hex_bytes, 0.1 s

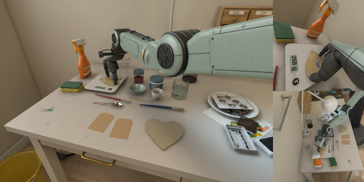R -138 366 753, 0 100 0, -51 0 86, 57, tips 20 4 149, 19 107 150, 8 54 76, -14 52 67. Camera 403, 0 51 86, 100 0 0

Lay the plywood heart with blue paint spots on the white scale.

800800800800800800A2280D7A78007FE86D803800800800800800800
